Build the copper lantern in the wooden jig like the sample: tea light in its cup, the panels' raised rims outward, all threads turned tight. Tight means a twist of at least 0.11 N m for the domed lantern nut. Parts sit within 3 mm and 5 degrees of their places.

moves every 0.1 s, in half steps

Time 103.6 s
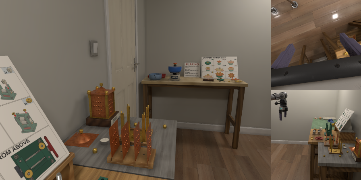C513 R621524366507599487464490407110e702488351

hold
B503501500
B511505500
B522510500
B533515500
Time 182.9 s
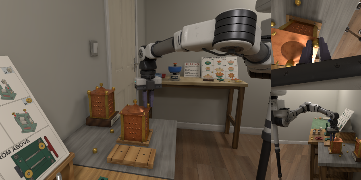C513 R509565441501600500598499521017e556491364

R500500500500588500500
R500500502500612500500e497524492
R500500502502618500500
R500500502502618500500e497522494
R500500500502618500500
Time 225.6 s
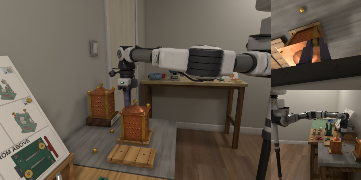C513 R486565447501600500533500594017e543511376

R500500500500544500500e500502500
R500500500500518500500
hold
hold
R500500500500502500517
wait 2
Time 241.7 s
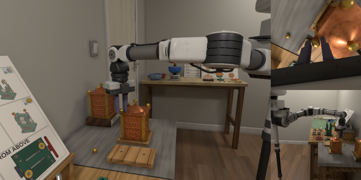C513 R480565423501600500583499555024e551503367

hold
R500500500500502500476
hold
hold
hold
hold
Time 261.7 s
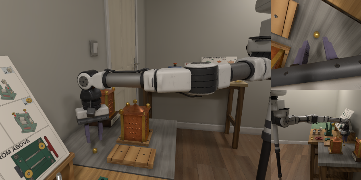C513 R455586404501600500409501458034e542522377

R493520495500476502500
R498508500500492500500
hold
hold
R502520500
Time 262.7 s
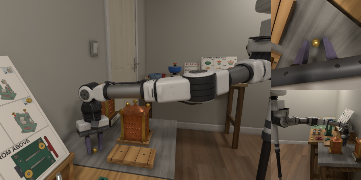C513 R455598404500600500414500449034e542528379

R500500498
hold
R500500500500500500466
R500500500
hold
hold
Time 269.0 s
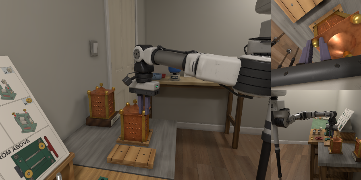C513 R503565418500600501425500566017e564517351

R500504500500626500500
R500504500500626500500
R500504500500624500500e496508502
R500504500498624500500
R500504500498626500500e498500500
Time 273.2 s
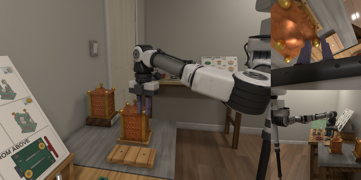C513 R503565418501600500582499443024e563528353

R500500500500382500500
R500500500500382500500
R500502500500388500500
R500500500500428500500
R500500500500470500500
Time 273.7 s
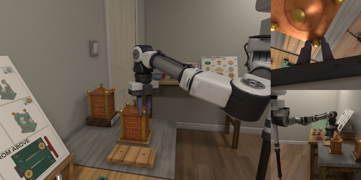C513 R503565418501600500591499542024e562532354

hold
hold
R500500500500502500476
hold
hold
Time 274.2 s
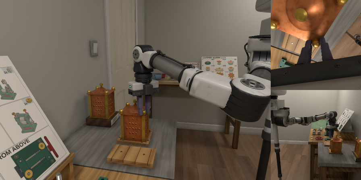C513 R503565418501600500590499543017e562532354

hold
hold
hold
R500500500500506502500e504492496
R500500502500546500500e510436481
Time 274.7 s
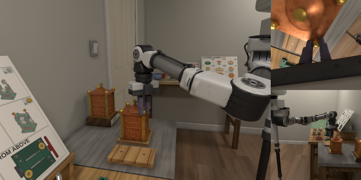C513 R503565418501600500592499540017e562532354

R500502502500590500500e510398479
R500502500500614500500e508424485
R500502500500618500500
R500502500500620500500
R500502502500620500500e500504500
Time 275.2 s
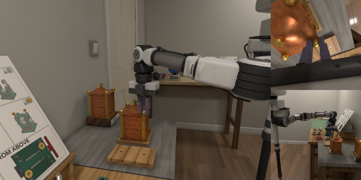C513 R503565418500600500588500453017e564519351

R500502502500618500500
R500502502500618500500
R500502502500620500500e500502500
R500502502500620500500
R500502502500620500500
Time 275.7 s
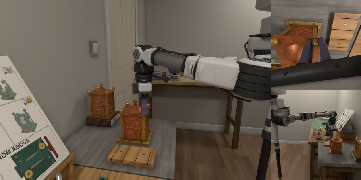C513 R503565418500600500493500400017e564519351

R500502502500620500500e500502500
R500502502500620500500
R500502502500618500500
R500502502500618500500e498504500
R500502502500620500500
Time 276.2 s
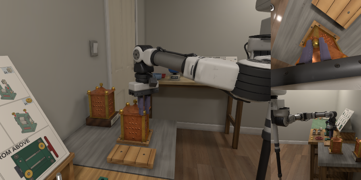C513 R503565418501600500415501447017e564519351

R500502502500620500500e500500500
R500502502500620500500
R500502504500620500500
R500502504500620500500e500504500
R500502504500620500500
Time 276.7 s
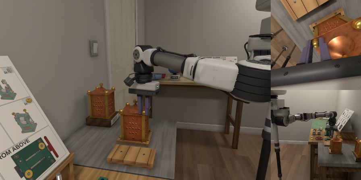C513 R503565418500600500418500557017e564520352

R502502502500618500500
R502502502500618498500e498502500
R502502502500620498500
R502502502500620498500e500502500
R502502502500620500500
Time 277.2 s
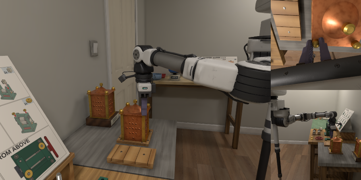C513 R503565418500600500508500600017e564520352

R502502502500620500500e498498502
R502502502500612498500
R502502502500572498500
R502502502500530498500
hold
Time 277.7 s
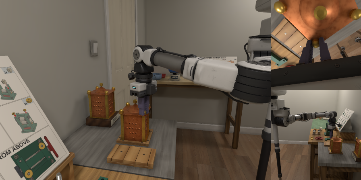C513 R503565418500600499566500575017e564521352

hold
R500502502502498500510
R500502502502498500507
hold
hold
R500500500500492500500
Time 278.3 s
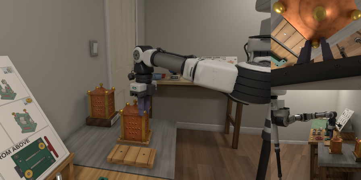C513 R503566418500600500566499575024e564521352

R500498498500454500500e500492500
R500498500500410500500
R500498500500386500500e500496500
R502500500500382500500
R500500500500382500500e502496498
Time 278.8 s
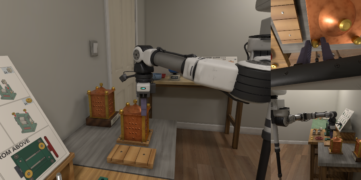C513 R503565418500600500500500600024e564520352

R500500500500380500500
R500500500500380500500
R500500500500382498500e500498500
R500500500500382500500
R500500500500380500500e500494500
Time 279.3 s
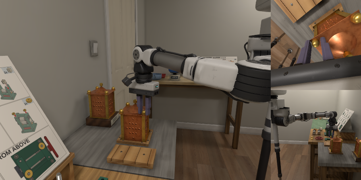C513 R503565418501600500413501550024e564520352

R500502500500380500500
R500500500500382500500e502496498
R500498500500382500500
R500500500500382500500e500498500
R500500500500380500500
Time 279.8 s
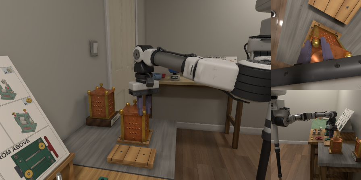C513 R503565418500600500414500449024e564520352

R500500500500380500500e500494500
R500500500500382500500
R500500500500382500500
R500502500500380500500e502498498
R500500500500380500500
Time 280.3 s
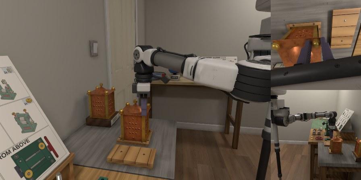C513 R503565418500600500491500400024e564520352

R500498500500382500500e502494498
R500498500502382500500
R500500500500380500500e502496498
R500502500500380500500
R500500500500382500500e500498500
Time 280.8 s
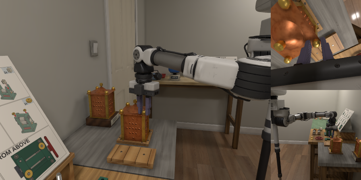C513 R503565418500600500582499443024e564519352

R500500500500382500500e502494498
R500500500500382500500
R500500500500388500500
R500498500500426500500
R500500500
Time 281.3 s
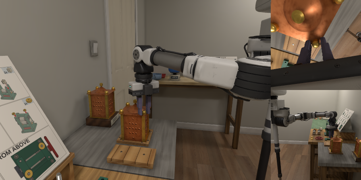C513 R503565418501600500591499541024e564519352

hold
hold
R500500500500500500476
hold
hold
hold
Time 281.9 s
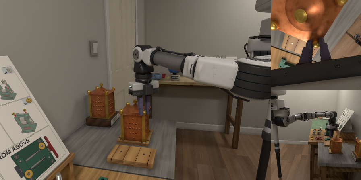C513 R503565418501600500590499543017e564519352

hold
hold
R500500500500526500500e502492498
R500500500500570500500
R500500500500604500500
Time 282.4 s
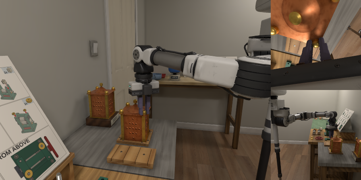C513 R503565418501600500597499523017e564518352

R500500500500616500500e500506500
R500500500500620500500e500498500
R500502500502620500500
R498502500500620500500e500502500
R498502500500618500500
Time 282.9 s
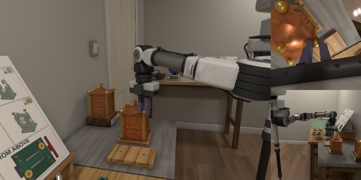C513 R503565418501600500569500428017e564519351

R498502500500618500500e500500500
R498502500500620500500
R498502500500620500500e500500500
R498502500500620500500
R498502502500618500500e502498498
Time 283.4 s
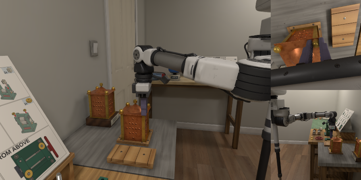C513 R503565418501600500471500404017e564519351

R498502502500618500500
R498502502500620500500
R498502502500620500500e502502498
R498502502500620500500
R500502502500620500500e500498500
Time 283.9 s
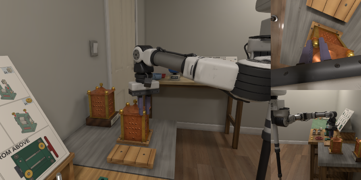C513 R503565418501600499403501477017e564520352

R500502502502620500500
R500502502502618500500e498500502
R500502502502618500500
R500502502500620500500e500500500
R500502502500620500500
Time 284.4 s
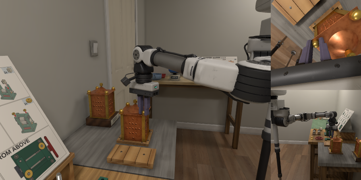C513 R503565418501600500432500573017e564520352

R500502502500620500500e500498500
R502502502500618498500
R502502502500618498500
R502502502500620498500e502502498
R500502502502620500500
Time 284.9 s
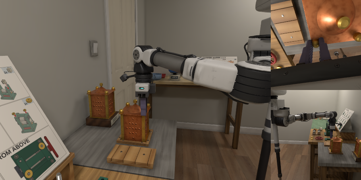C513 R503565418501600499519500598017e563520352

R500502500502594500500
R500502500500550500500
hold
hold
hold
R500502500500498500510
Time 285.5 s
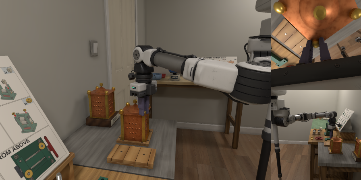C513 R503565418500600500567500574017e564521352

R500502500500498500507e500494500
hold
hold
R500500500
hold
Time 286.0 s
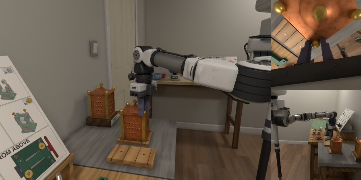C513 R503566418500600500566500575024e564520352

R500500500500474500500
R500500500500428500500
R500498500500392500500e500498500
R500498500500378500500
R500500500500376500500e502494498
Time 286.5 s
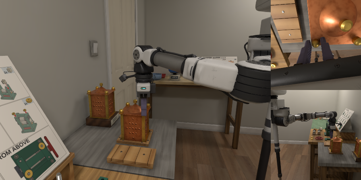C513 R503565418501600500497500600024e564520352

R500502500500376500500
R500500500500376500500e500498500
R500498500500376500500
R500500500500376500500e500496500
R500500500500376500500
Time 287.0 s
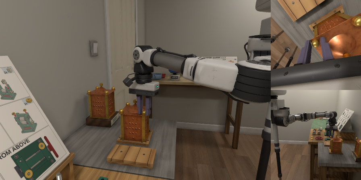C513 R503566418501600500410501543024e564520352

R500500500500376500500e500496500
R500500500500378500500
R500500500500378500500e500496500
R500500500500376500500
R500500500500376500500e500496500
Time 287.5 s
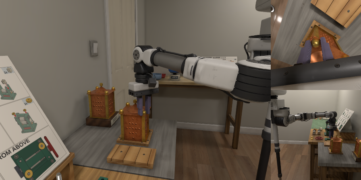C513 R503565418501600500420501440024e564520352

R500500500500376500500
R500500500500402500500e500496500
R500500500500448500500
hold
hold
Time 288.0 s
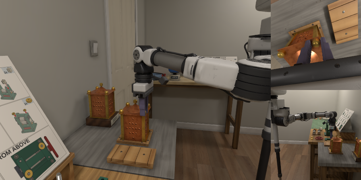C513 R503565418500600500463500407024e564519352

hold
R500500500500500500476
hold
hold
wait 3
R502500500500524500500
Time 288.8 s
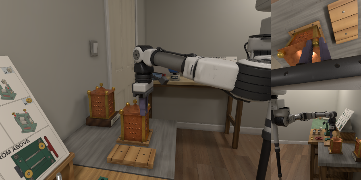C513 R503565418500600500464500407017e564519352

R502500500500562500500
R502500500500592498500e502500498
R502500500500604498500
R502500500500608500500e500498500
R502500500500606500500
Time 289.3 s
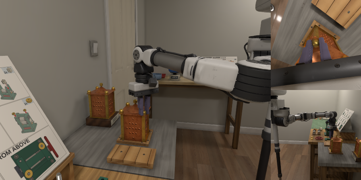C513 R503565418500600500410500456017e564520352

R502500500500606500500
R502500500500606500500e498498502
R502500500500606500500
R502500498500606500500
R500500498500606500500e500500500
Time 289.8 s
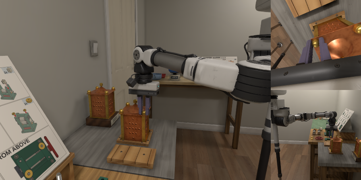C513 R503565418500600500411500545017e564520351

R500500500500606500500
R502500500500584500500
R502500500500544500500
R502500500500514500500
hold
